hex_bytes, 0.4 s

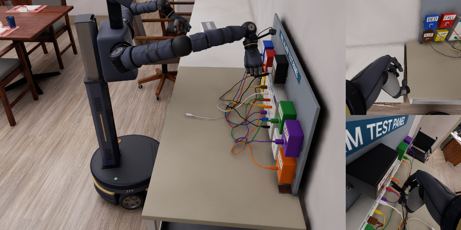R 368 689 1270, 24 97 -3, -13 0 -99, 0, tips 17 36 107, 19 51 108, 7 45 62, -10 43 56, -22 42 51. L 37 716 1932, 10 87 -49, -98 0 -19, 13, tips 17 -27 107, 17 -67 107, 6 -43 74, -10 -40 66, -21 -39 59. Base. Camera 941, -2 57 82, 100 4 0

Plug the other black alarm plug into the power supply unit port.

82B7FC806800800800FE8800800800800800800800800800800800800800800800800800800800800800DCE800800800800800800800800800800800800800800800800800800
